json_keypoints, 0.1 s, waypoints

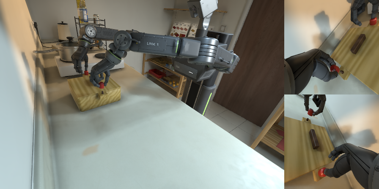R 714 -191 117, 0 -1 -100, 76 65 -1, 33, tips 12 17 105, 20 62 105, 6 62 106, -9 34 55, -18 33 50. L 689 33 131, 0 -1 -100, -96 28 0, 15, tips 13 -25 104, 20 -52 105, 6 -52 105, -8 -35 48, -18 -35 43. Base. Camera 838 552 403, -49 -70 -52, -84 54 7
{"right": {"points": [714.5, -189.8, 237.4, 694.0, -208.5, 117.7, 734.3, -174.0, 117.1], "thumb": [11.7, 16.6, 104.8], "index": [20.1, 62.0, 105.3], "middle": [5.7, 62.5, 105.6], "ring": [-8.7, 34.1, 55.4], "little": [-18.0, 32.8, 50.1]}, "left": {"points": [689.6, 34.1, 251.2, 672.7, 37.9, 131.2, 706.1, 28.3, 131.2], "thumb": [12.6, -24.6, 104.2], "index": [20.0, -52.3, 105.3], "middle": [5.7, -51.7, 104.9], "ring": [-8.2, -35.2, 47.6], "little": [-18.3, -34.8, 42.7]}, "base": [0.0, 0.0, 0.000]}

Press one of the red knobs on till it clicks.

{"right": {"points": [715.6, -191.3, 225.2, 695.9, -208.4, 105.1, 736.3, -173.9, 105.3], "thumb": [18.6, 17.6, 104.8], "index": [20.0, 62.1, 105.3], "little": [-17.9, 32.8, 50.5]}, "left": {"points": [691.7, 33.7, 250.0, 681.0, 35.6, 130.1, 701.4, 29.9, 130.0], "thumb": [14.6, -41.4, 99.1], "index": [18.3, -43.2, 102.3], "middle": [5.3, -44.6, 101.9], "ring": [-8.3, -34.7, 48.2], "little": [-18.0, -34.9, 42.6]}}
